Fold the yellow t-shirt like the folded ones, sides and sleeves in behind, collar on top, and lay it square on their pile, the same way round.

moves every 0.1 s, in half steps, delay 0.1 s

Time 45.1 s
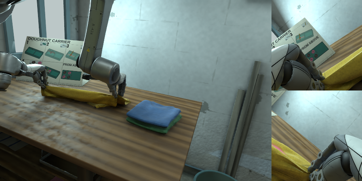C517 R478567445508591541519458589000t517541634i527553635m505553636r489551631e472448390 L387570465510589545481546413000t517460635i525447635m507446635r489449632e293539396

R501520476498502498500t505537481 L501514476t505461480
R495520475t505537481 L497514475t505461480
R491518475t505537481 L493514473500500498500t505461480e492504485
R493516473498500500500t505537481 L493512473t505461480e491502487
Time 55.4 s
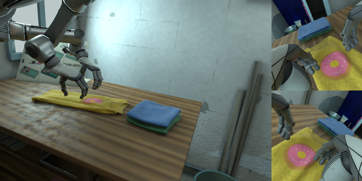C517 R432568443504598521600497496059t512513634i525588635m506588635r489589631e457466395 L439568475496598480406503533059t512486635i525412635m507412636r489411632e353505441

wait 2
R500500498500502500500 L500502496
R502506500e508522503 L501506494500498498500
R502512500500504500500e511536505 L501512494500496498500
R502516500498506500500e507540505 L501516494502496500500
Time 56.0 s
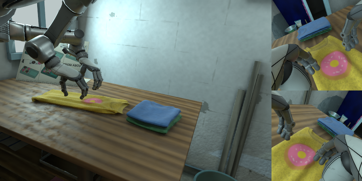C517 R432569443504598521600497496059t512513634i525588635m506588635r489589631e458467395 L440569474496598480405503532059t512486635i525412635m507412636r489411632e353506441

R502518502498506500500e504538502 L499518494502496500500
R500518502500506502500e504536502 L499516494e502508498
R500516500500506500500e502536502 L499516494502498500500
R502516498500506500500e500534502 L500514496502496500500
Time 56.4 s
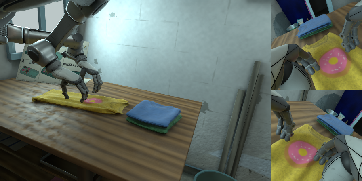C517 R432573444504598519600497491059t512513634i525588635m506588635r489589631e459475396 L439573474497598480405503530059t512486635i525412635m507412636r489411632e352507440

R502518496e504532502 L500516496
R502516498500502500500e504530498 L500516498
R500516498e500532500 L500518496
R500516498e500530500 L500518496
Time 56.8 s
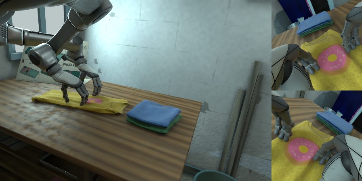C517 R433578444505598518599497488059t512513634i525588635m506588635r489589631e460482396 L439578474497598481404503528059t512486635i525412635m507412636r489411632e352510440

R500514496e506528499 L500512498
R500510496502500500500e506526499 L500508498t500501499
hold
Lm500499500
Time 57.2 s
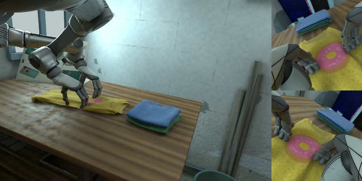C517 R433580444505598519599497487059t512513634i525588635m507588635r489589631e462486396 L440580474497598481404503528059t512487634i525412635m507412635r489411632e353510439

hold
hold
Rt500503500i500498500m500498500r500498500 Lt500497500i500502500m500502500r500502500
Rt501505500i500495500m500495500r500495500 Lt501495500i500505500m500505500r500505500
hold
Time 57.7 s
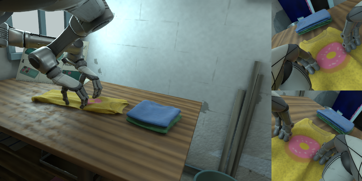C517 R433580444505598519599497487058t512513634i525587635m507588635r489589631e462486396 L440580474497598481404503528058t513487633i525412635m507412635r489412632e353510439

Rt501505500i500495500m500495500r500495500 Li500505500m500505500r500505500
Rt501505500i500495500m500495500r500495500 Lt501495500i500505500m499505500r500506500
Ri500495500r500495500 Li500505500
Rt501504500i500495500m500496500r500495500 Li500505500m500504500r500506500
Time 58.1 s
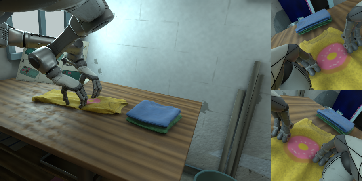C517 R433580444505598519599497487051t513516634i525582635m507583635r489584631e462486396 L439580474497598481404503528050t513484633i525418635m507417635r489418632e353510439

Rt501505500i500495500m500496500r500495500 Lt501496501i500505500m500504501r500506500
Ri500495500m500496500r500495500 Li500505500m500504501r500506500
Rt501505500i500495500m500496501r500495500 Lt501496500i500505500m500504500r500506500
Rt501505500i500495500m500496501r500495500 Lt501494500i500505500m500506500r500506500
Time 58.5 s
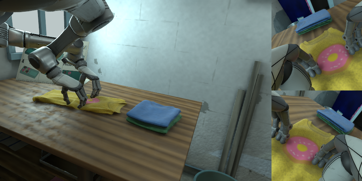C517 R433580444505598519599497487042t513519634i525576635m507578635r489578631e462486396 L440580474497598481404503528043t513481634i525424635m507421635r489425632e353510439

Rt501505500i500495500m500496500r500495500 Li500505500r500506500
Rt501505500i500495500m499495500r500494500 Lt501495500i500505500m500505500r500506499
Rt501505500i500494500m499495500r500494500 Lt501495500i500505500m500505500r500506499
Rt501505500i500494500r500494500 Lt501494500i500505500m500505500r500506500
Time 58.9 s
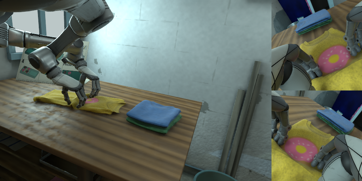C517 R433580444505598519599497487032t514523634i525569636m507573635r489572632e462486396 L440580474497598481404503528032t514477634i525431635m507427635r489433631e353510439

Rt501505500i500494500m500496500r500494500 Li500505500m500505500
Rt501505500i500494500m500496501r500494500 Lt501494500i500505500m500505500r500505500
Rt501505500i500494500m500496501r500494500 Lt501494500i500505500m500505500r500506500
Rt501506500i500494500m500496501r500494500 Lt501494500i500506500m499504500r500506500
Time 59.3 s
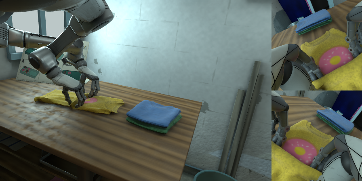C517 R433580444505598518599497487021t515527634i525562636m506567635r489565632e462486396 L440580474497598481404503528021t515472634i525437636m507433635r489439631e353510439

Rt501506500i500493499m500495500r499494500 Lt501494500i500506500m499504500r500505500
Rt501506500i500493499m500495500r499494499 Lt501494500i500506500m500504501r500506500
Rt501506500i500494499m500495500r500494499 Lt501493500i500507499m500504501
Rt501507500i500495499m500496501r500494500 Lt501492499i500507498m500505500
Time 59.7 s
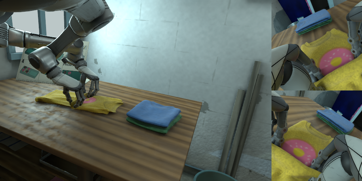C517 R433580444505598518599497487011t515531635i525555636m506561635r488559631e462486396 L440580474497598481404503528011t515468635i525443636m507437635r489446632e353510439

Rt501503499m500496500r500495500 Lt501491499m500506499
Rm500495500r500495500 Lt501496499m500506500
Rm500495500 Lt501494499i499501500m500501500
Rm500495500 Lt502484495i497507497m500503498
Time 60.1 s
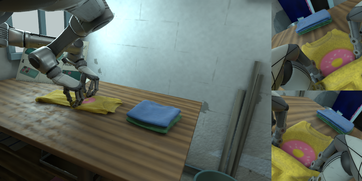C517 R433580444505598519599497487008t515531635i526553635m506557635r489553632e462486396 L440579474497598481404503528007t516467635i526446635m507441636r489448632e353510439

Rt501505499i499498499m500500499 Lt503471490i496514494m499507496
Rt502516496i497493497m500498498 Lt505460482i494521490m499511494
Rt503527492i496487494m499495497 Lt505461482
Rt504534487i495483492m499492496 Lt505462482
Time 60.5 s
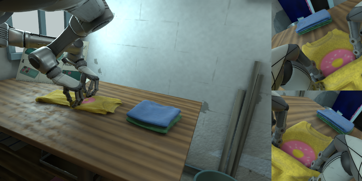C517 R433580444505598518599497487005t516533634i525552635m507556634r489552632e462486396 L440580474497598481404503528003t516463635i526447635m506440635r489448632e353510439

Rt505537484i493480490m499491495 Lt505461482i493521490m499512495
Rt505538483m500490495 Lt505461482
Rt505538483 Lt505460481i493521489
Rt505538483m499489496 L498506498t505460481i493521489m500513494
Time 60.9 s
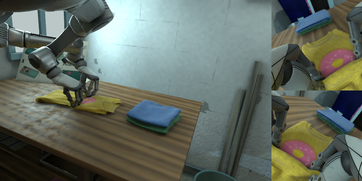C517 R433580444505598518599497487003t516535634i526552635m507555634r489552632e462486396 L440580474497598481404503528003t516463635i526447635m506441636r489448632e353510439

Rt505538483 Lt505460481
Rt505539483m499489495 Lt505460481
Rt505539483 Lt505460481
R500504498t505539483 L498504496t505460481
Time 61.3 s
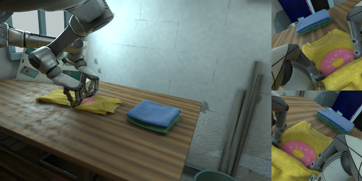C517 R433580444505598518599497487003t516535634i526552635m507555635r489552632e462486396 L440580474498598481404503528003t516463635i526447635m508441635r489448632e353510439

R500496498t505539482m498489494 L498496496t505460481
R500486496t505540482e506502501 L498488498t505460481
R500474496t505539482e516502500 L500472500t505460481
R501462494t505539482m500488494 L502458498t505460481
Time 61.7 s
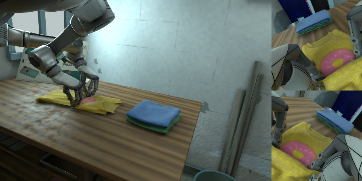C517 R433578444505598518599497488002t516535634i526552635m505555635r489552632e462485396 L439578474497598481404503528003t516462635i526446636m508440636r489448632e352510439

R503456494t505539482e506468501 L502454498t505460481
R500456496t505539482 L500456498t505460481
R500458498t505539482 L500456498t505461481
R502458498t505539482 L502458498t505461481
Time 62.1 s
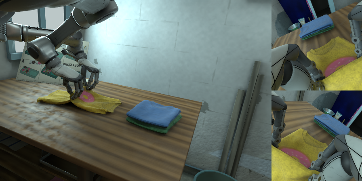C517 R433568444505598519599497488002t516535634i526552635m507555635r489552632e465478396 L439567474497598481404503528003t516462635i526446636m508440636r489448632e350504441

R502458496t505539482 L502458498t505461481
R502458496t505539482 L502456498t505461481
R502458496t505539482 L502456498t505461481
R502458496t505539482 L502458496t505461481e505476505
